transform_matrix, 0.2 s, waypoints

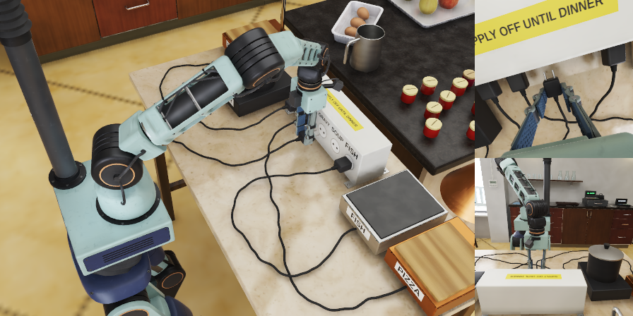R 576 96 76, 1 -1 -100, -1 -100 1, 35. Base. Camera -64 -791 1139, 29 61 -73, 90 -44 -1
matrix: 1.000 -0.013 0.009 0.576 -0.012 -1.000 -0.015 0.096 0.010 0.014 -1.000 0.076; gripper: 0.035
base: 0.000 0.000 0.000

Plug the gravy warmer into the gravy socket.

matrix: 1.000 -0.013 0.009 0.579 -0.013 -1.000 -0.014 0.097 0.009 0.014 -1.000 0.076; gripper: 0.026
